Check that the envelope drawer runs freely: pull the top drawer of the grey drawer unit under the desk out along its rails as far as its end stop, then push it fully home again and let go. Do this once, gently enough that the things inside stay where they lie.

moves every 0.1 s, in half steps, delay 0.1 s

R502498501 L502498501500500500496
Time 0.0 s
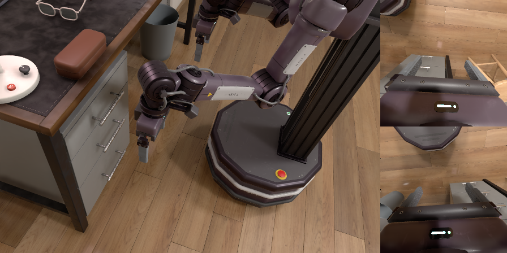C550 R533661472500600500471500404110e604639516 L497664368500600500471500404110e574639406

L497500500500500503500
L487504500502500507485
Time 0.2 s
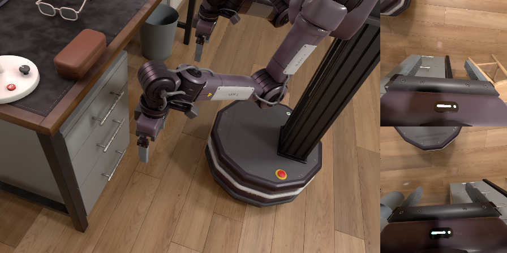C550 R533661472500600500471500404110e604639516 L497664368499600500471500404110e574639406

L473512504504500514500
L458520510506500521474
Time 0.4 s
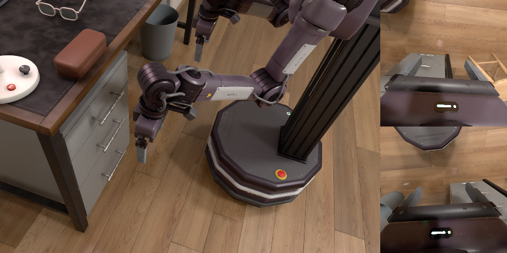C550 R533661472500600500471500404110e604639516 L494666368495600502471500404098e573639408

L454526522508490525500
L459528534511476525489
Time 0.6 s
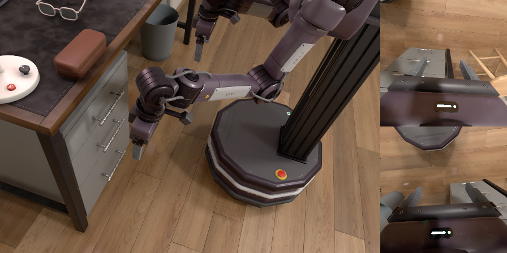C550 R533661472500600500471500404110e604639516 L490668370488599504472501404084e572639410

L467524540515466523500
L474522544518460522500
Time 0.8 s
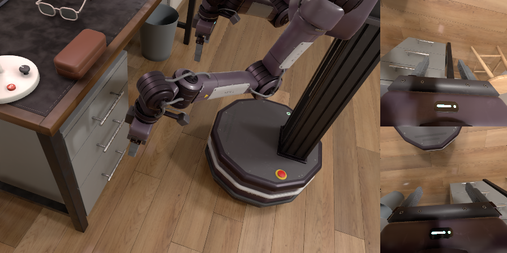C550 R533661472500600500471500404110e604639516 L485671374479597507482503402073e572639415

L483516533513468516500
L494504516505486507500
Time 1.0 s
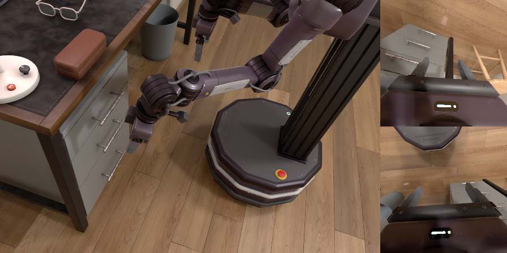C550 R533661472500600500471500404110e604639516 L482674379469595510498510401073e573639423

L500498503
hold
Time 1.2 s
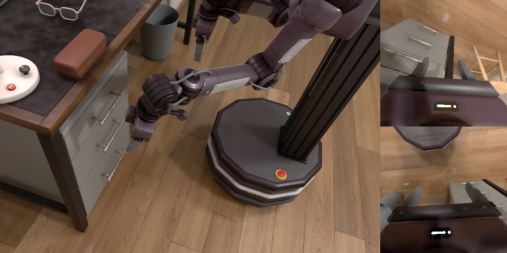C550 R533661472500600500471500404110e604639516 L482674379468594510500510401073e573639424

Le491496505
hold
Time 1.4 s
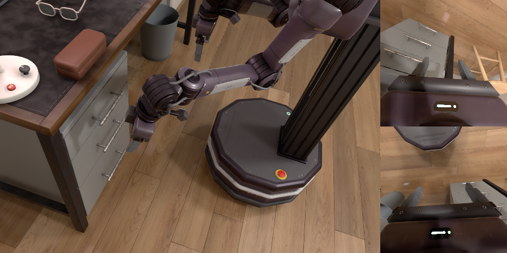C550 R533661472500600500471500404110e604639516 L482674379468594510499510401073e573639424

hold
L498502512506490505490e494498513
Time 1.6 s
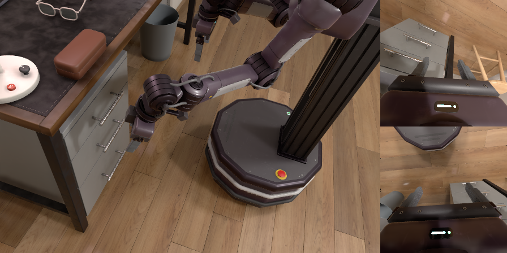C550 R533661472500600500471500404110e604639516 L482674379468594510499510401073e572638424

L492510532514474514500e503496534
L490512534516472516500e510496532
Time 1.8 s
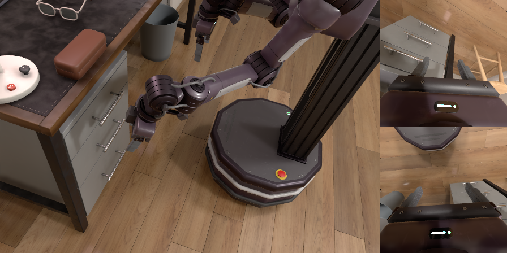C550 R533661472500600500471500404110e604639516 L482675381465593511505514401073e572638426

L496504517509486508500e504498508
Le495500491
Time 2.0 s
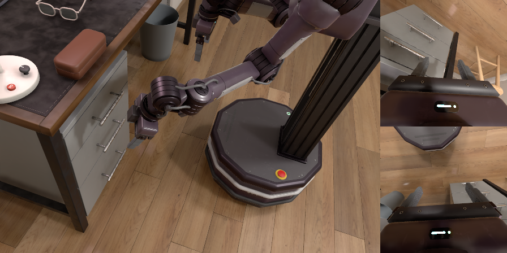C550 R533661472500600500471500404110e604639516 L481676384459590512514520403073e574638429

Le492502481
Le492504478
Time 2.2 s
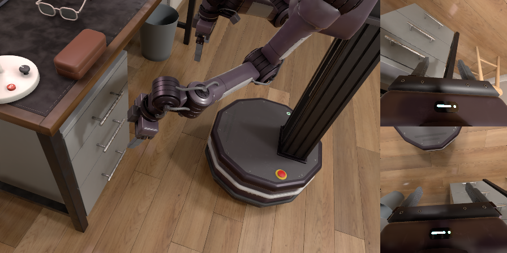C550 R533661472500600500471500404110e604639516 L480677384459590513514520403063e573638428

Le493504476
Le495502475
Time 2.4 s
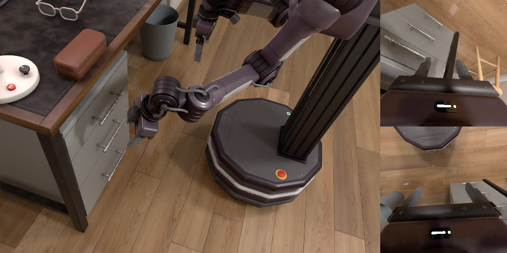C550 R533661472500600500471500404110e604639516 L481677384459590513514520403063e572638426

Le494502466
L500502510506490505489
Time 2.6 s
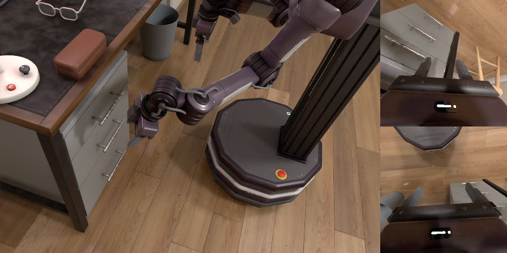C550 R533661472500600500471500404110e604639516 L480676384459590512514520403063e572638423

L495510532518474512500e536510501
L492514548527464517490
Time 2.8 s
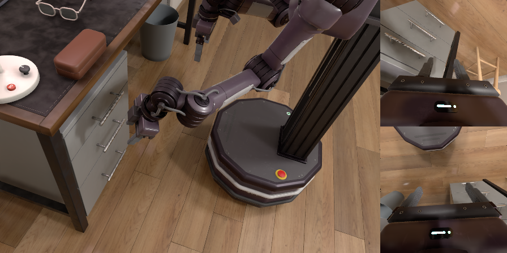C550 R533661472500600500471500404110e604639516 L480678387454588514522527406052e576639423

L491514549530462520500
L494508536524472515500e543506507
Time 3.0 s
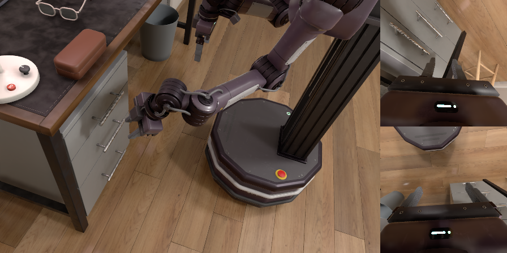C550 R533661472500600500471500404110e604639516 L478680393446582517533539414042e582640426

L497502516511488506500e532508464
Le525510441
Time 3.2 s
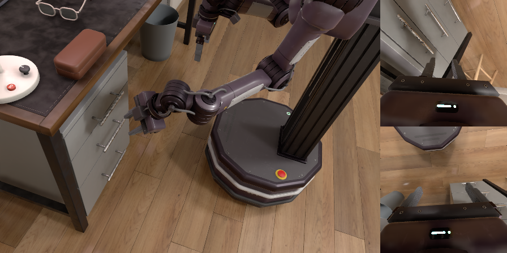C550 R533661472500600500471500404110e604639516 L478680395443580517536544418042e584641426

Le523508434
Le522504430
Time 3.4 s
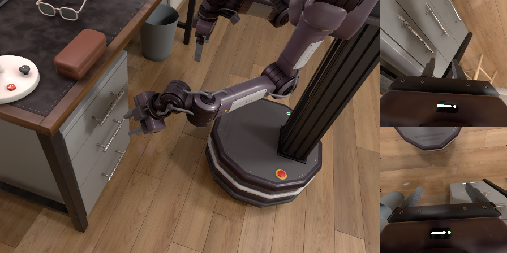C550 R533661472500600500471500404110e604639516 L478680395443580517537544418042e587642419

Le521498427
Le520494426
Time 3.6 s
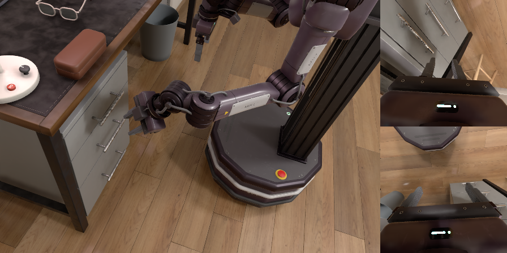C550 R533661472500600500471500404110e604639516 L478680395443580517536544418042e590642408

Le517490423
Le515484422
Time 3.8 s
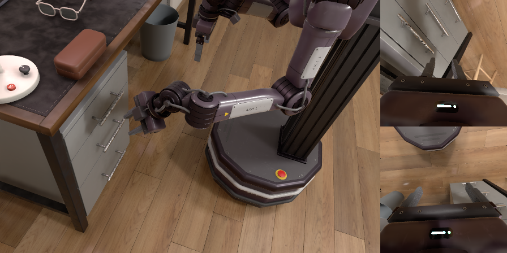C550 R533661472500600500471500404110e604639516 L478680395443580517536544418042e592641404

L502498501e512480422
L500502513509492505493e519482443
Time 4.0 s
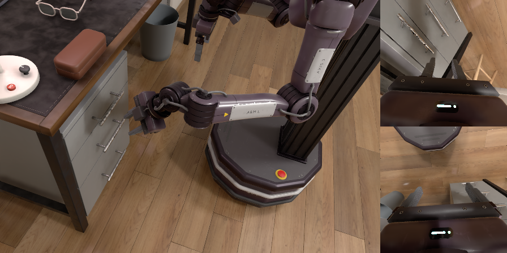C550 R533661472500600500471500404110e604639516 L478680395443580517536544418042e594638391

L496508533524478512500e532498495
L493510546533470517500
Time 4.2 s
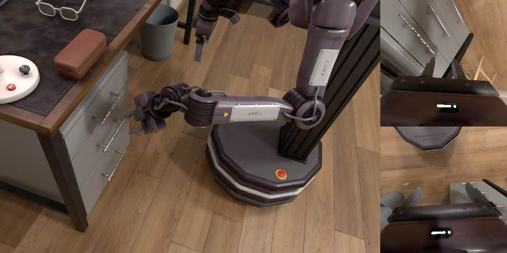C550 R533661472500600500471500404110e604639516 L477681398438576519541552425042e597638389

L494512552536468516500
L492512553539468516500
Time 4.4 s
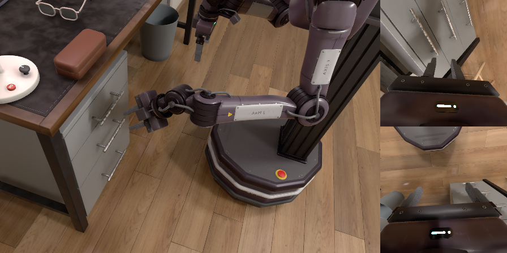C550 R533661472500600500471500404110e604639516 L476683404431569522545564438035e601640396

L491516555541470516500
L487518557541472516500
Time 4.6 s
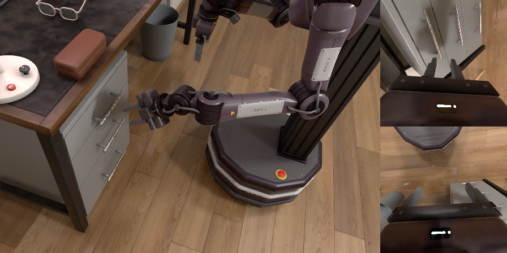C550 R533661472500600500471500404110e604639516 L475685410425562524548575455035e604641404

L483520561540474515500
L473524558534480512500
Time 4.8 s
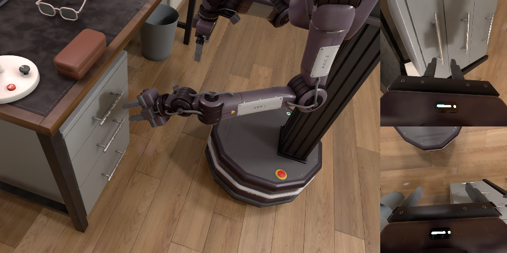C550 R533661472500600500471500404110e604639516 L473687416419554525547584472035e605641412

L458528545525488510500
L450528529515494504500
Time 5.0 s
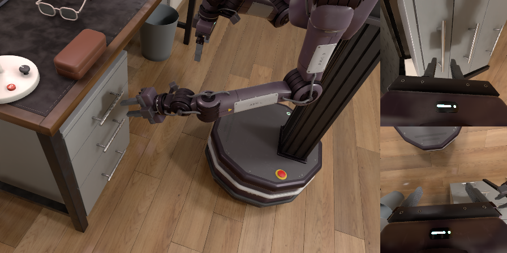C550 R533661472500600500471500404110e604639516 L469691422416548526545588483035e601642416

L454526519
L460520514
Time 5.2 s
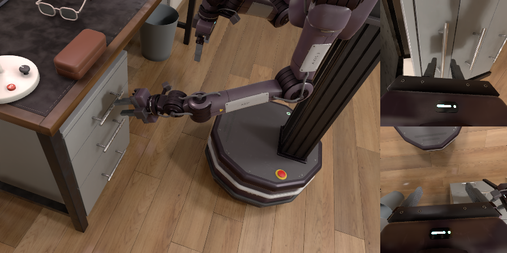C550 R532661472500600500471500404110e604639516 L463694424416547526545588486035e595642417

L465518510
L471514510
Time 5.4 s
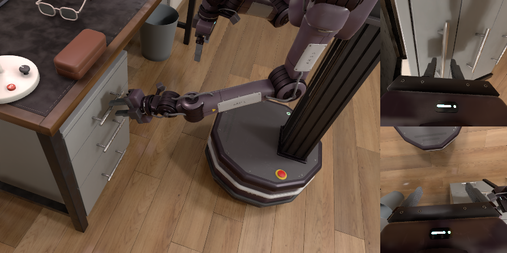C550 R533661472500600500471500404110e604639516 L459696425416547526545588486035e590642416

L481510508
L489504504500500500465
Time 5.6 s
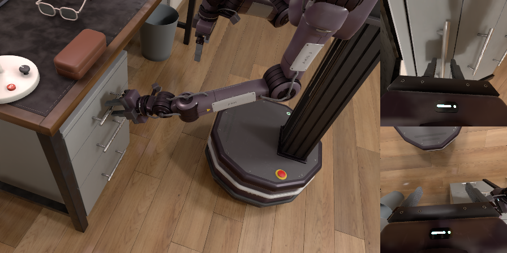C550 R533661472500600500471500404110e604639516 L456698426416547526545588486035e587642417

L496500502
hold
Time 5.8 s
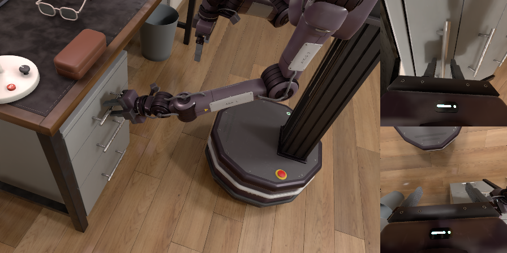C550 R533661472500600500471500404110e604639516 L456698426416547526545588486035e586642416

hold
hold
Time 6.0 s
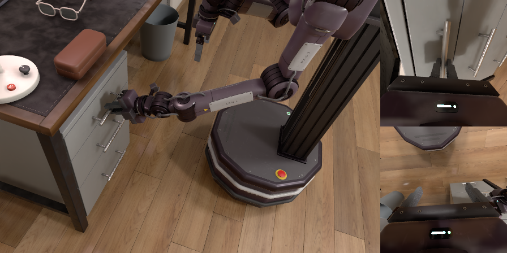C550 R533661472500600500471500404110e604639516 L456698426416547526545588486012e586642417

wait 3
L507498498
L513498497
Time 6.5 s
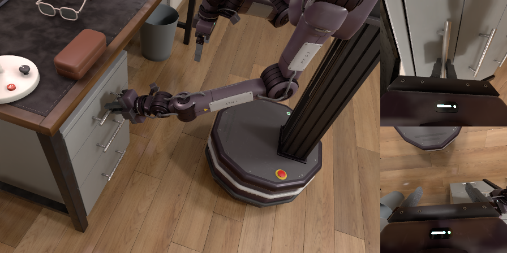C550 R533661472500600500471500404110e604639516 L456698426416547526545588486012e586642417

L524498493
L537498489
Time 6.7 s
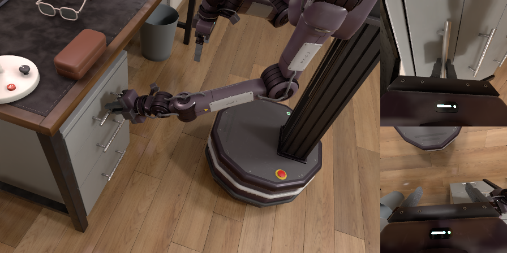C550 R532662472500600500471500404110e604639516 L456698426416547526545588486012e587642417

L554498485
L572498479500500500500
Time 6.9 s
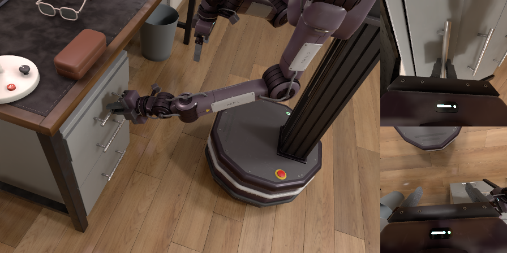C550 R532662472501600500471500404110e604639516 L458698425416547526545588486012e588642417

R506498499 L582498476
L576498477
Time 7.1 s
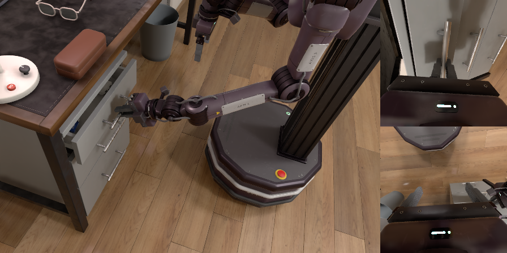C550 R533661472500600500471500404110e604639516 L467698423416547526545588486012e595642416

L576498477
L586498475
